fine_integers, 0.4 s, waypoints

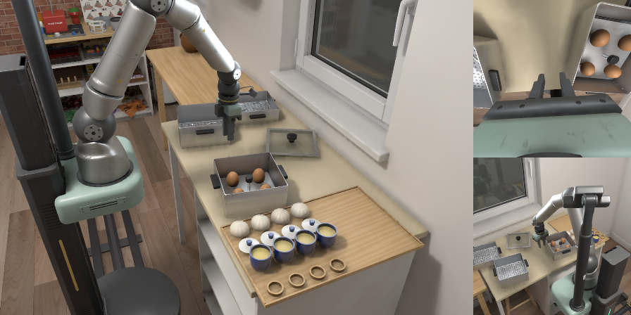R 460 61 145, -5 -5 -100, 5 -100 4, 30. Base. Camera 52 -1066 837, 30 78 -55, 93 -37 -1
45955,6078,14469,30945,832,-823,2988,0,0,0

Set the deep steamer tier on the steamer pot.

48270,-1130,12469,31362,-2334,0,2988,-2,2,0
